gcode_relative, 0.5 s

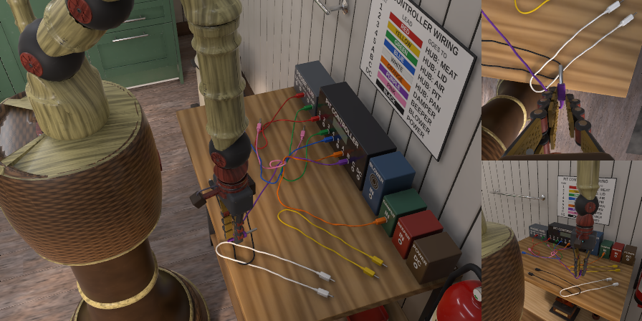R 329 -283 150, 1 0 -100, 20 -98 0, 12. Base. Camera 160 -952 1088, 19 68 -71, 96 -29 -3

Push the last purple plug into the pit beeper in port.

G91 G1 X0.9 Y-12.8 Z-0.3 A0.0 B0.0 C-0.5 S0.0
